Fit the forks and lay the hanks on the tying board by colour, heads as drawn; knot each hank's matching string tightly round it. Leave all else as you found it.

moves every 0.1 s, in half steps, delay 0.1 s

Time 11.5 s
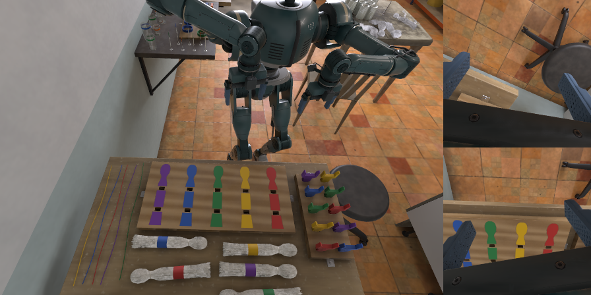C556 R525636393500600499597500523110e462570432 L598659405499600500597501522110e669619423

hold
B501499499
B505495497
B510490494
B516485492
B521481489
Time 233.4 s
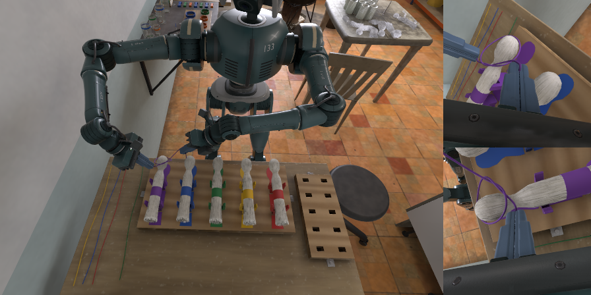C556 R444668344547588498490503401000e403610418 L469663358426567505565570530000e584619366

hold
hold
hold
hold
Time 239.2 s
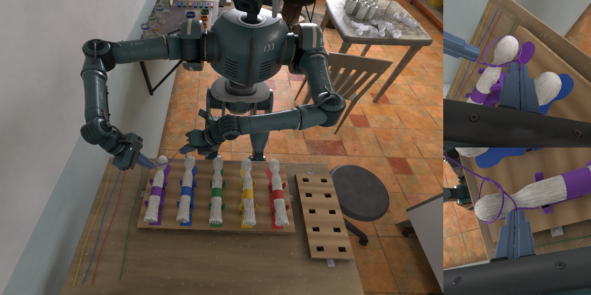C556 R444668344547588498490503401000e403610418 L469663358425567505565570530000e584619366

hold
hold
hold
hold
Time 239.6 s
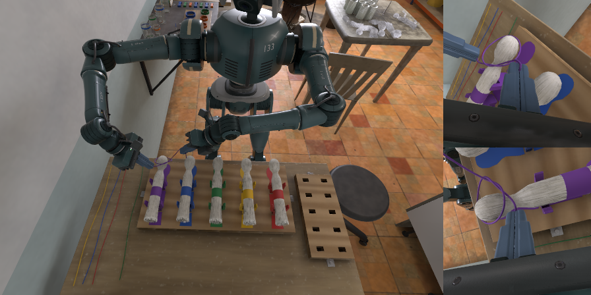C556 R444668344547588498490503401000e403610418 L469663358425567505565570530000e584619366

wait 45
R498502503 L500500503
R498504519 L498502519
R498506536 L498504536
R498504546 L496506548
R498506549 L496506548
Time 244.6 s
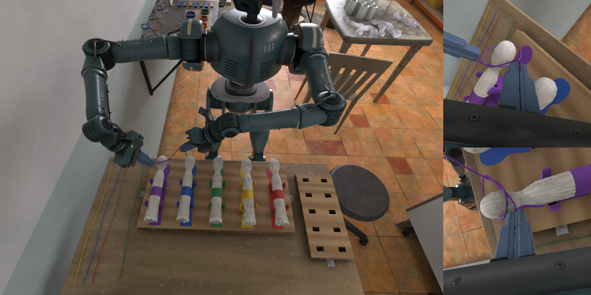C556 R443669348547588498490503401000e401611422 L469663362425566505565570530000e584618366

R498506549 L498506549e489474502
R498506549 L498506549
R498506546 L496506545
R498506539 L498506539
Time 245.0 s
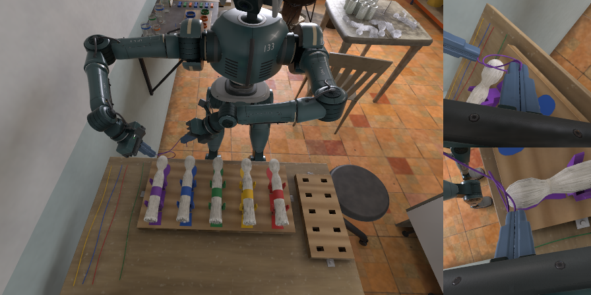C556 R443670359547588498490503401000e398614432 L469664372426567505565570530000e583613366

R499502522 L499502522
L500502507
R500500500
hold
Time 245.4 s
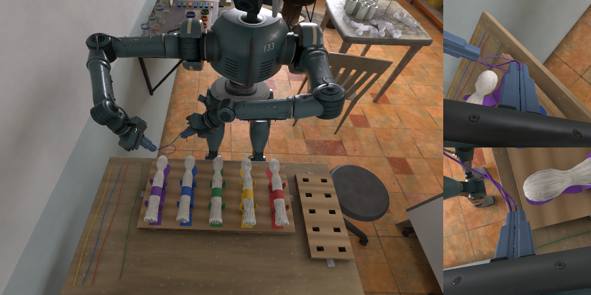C556 R442671364547588498490503401000e397615437 L468665377426567505565570530000e582611366

hold
hold
hold
hold
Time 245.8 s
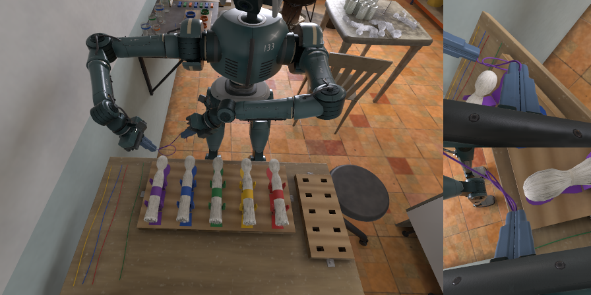C556 R442671364547588498490503401000e397615437 L468665377426567505565570530000e582611366

hold
hold
hold
hold
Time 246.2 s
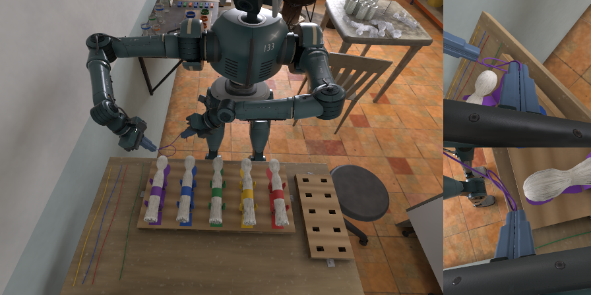C556 R442671364547588498490503401000e397615437 L468665377426567505565570530000e582611366

hold
hold
hold
hold
